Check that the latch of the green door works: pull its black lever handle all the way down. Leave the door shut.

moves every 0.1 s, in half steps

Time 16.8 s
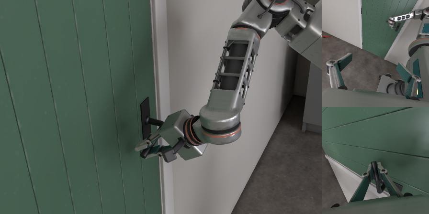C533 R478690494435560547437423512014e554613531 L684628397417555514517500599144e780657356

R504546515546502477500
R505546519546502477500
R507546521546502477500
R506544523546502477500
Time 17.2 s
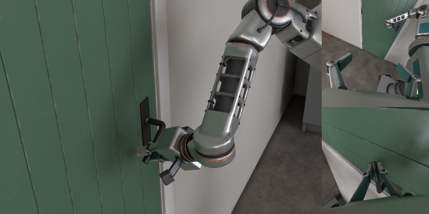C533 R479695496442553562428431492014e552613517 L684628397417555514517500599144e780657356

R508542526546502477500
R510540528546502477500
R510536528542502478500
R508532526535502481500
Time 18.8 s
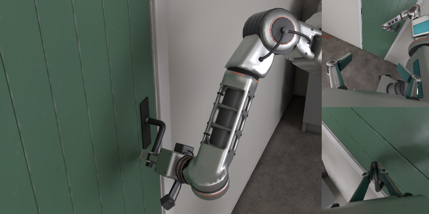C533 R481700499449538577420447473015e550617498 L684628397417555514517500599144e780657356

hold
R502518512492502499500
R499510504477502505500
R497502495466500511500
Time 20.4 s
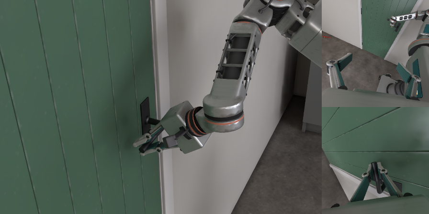C533 R478686493431561538443421524020e556614538 L684628398417555514517500599144e780657356

hold
hold
R502494498
R515486492
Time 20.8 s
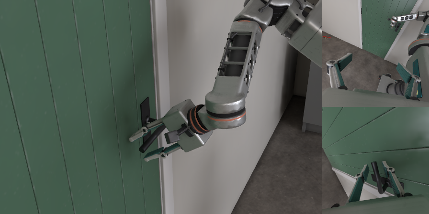C533 R478686493430562535445421528048e557615542 L684628398417555514517500599144e780657356

R533472483
R557452470
R575436461500500500540
R586426457500500500540e531446483
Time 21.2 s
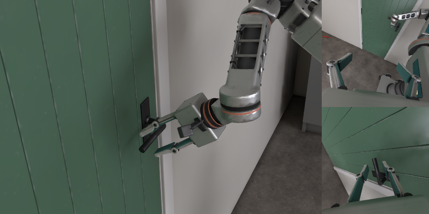C533 R487679489429561535445421528048e559610540 L684628398418555514517500599144e780657356

R588426457500500498540e533446481
R583430460500500498540e531450481
R572440465502500498540
R550458475502500500540
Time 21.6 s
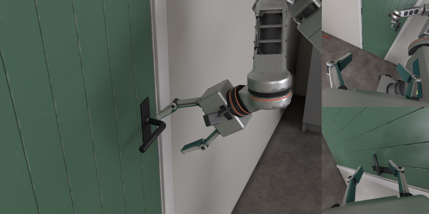C533 R499668483429561535445421527092e564602538 L684628398418555514517500599144e780657356

R528478486500500500540
R511492496500500500540
R502498498500502498518
hold
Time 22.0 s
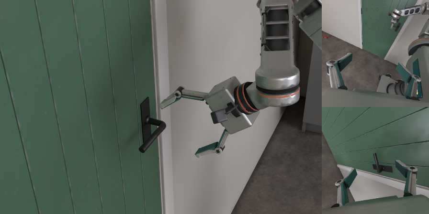C533 R501666482429561535445421527135e566600536 L684628398418555514517500599144e780657356

R500500500500500500500
hold
hold
hold
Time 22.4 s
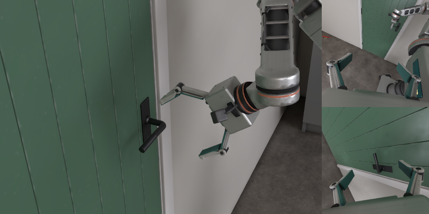C533 R501666482429561535445421527144e566600536 L684628398417555514517500599144e780657356

hold
hold
hold
hold
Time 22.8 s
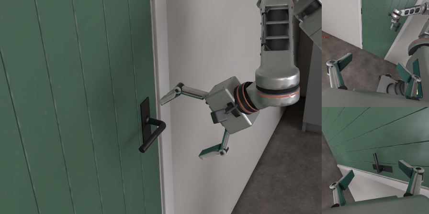C533 R501666482429561535445421527144e566600537 L684628398418555514517500599144e780657356

hold
hold
hold
hold
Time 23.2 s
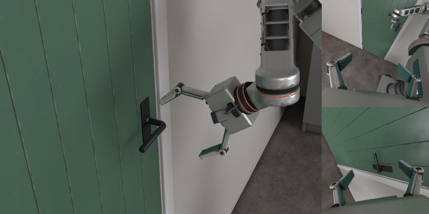C533 R501666482429561535445421527144e566600537 L684628398418555514517500599144e780657356

hold
hold
hold
hold
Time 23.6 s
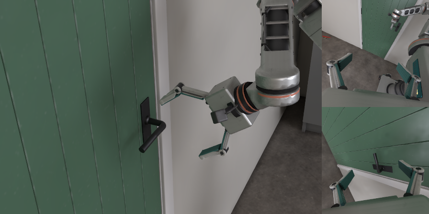C533 R501666482429561535445421527144e566600537 L684628398418555514517500599144e780657356

done
